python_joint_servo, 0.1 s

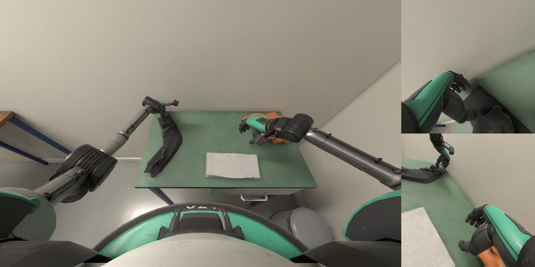R joints 10 64 -32 126 39 -50 27, 413 -198 949, 8 4 -100, 90 42 9, 46, tips 15 16 124, 21 77 125, 4 78 125, -13 78 122, -28 80 109. L joints 40 16 -35 53 9 -49 38, 643 222 830, 4 1 -100, -98 -21 -4, 54, tips 15 -12 124, 21 -81 125, 4 -81 125, -12 -82 121, -27 -83 109. Torso joints 371. Base. Head 0 53. Camera 84 0 1420, 59 0 -81, 0 -100 0
right.servo_j([0.170, 1.124, -0.554, 2.196, 0.676, -0.866, 0.478])
right.gripper.move(0.046)
right.move_thumb(0.015, 0.016, 0.124)
right.move_index(0.021, 0.077, 0.125)
right.move_middle(0.004, 0.078, 0.125)
right.move_ring(-0.013, 0.078, 0.122)
right.move_little(-0.028, 0.080, 0.109)
left.servo_j([0.705, 0.280, -0.607, 0.926, 0.157, -0.854, 0.670])
left.gripper.move(0.054)
left.move_thumb(0.015, -0.012, 0.124)
left.move_index(0.021, -0.081, 0.125)
left.move_middle(0.004, -0.081, 0.125)
left.move_ring(-0.012, -0.082, 0.121)
left.move_little(-0.027, -0.083, 0.109)
torso.move(0.371)
base.move(0.000, 0.000, 0.000)
head.move(0.001, 0.920)

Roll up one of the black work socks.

right.move_index(0.021, 0.076, 0.125)
right.move_little(-0.028, 0.079, 0.109)
left.servo_j([0.709, 0.271, -0.609, 0.900, 0.154, -0.837, 0.670])
left.gripper.move(0.055)
head.move(0.001, 0.919)
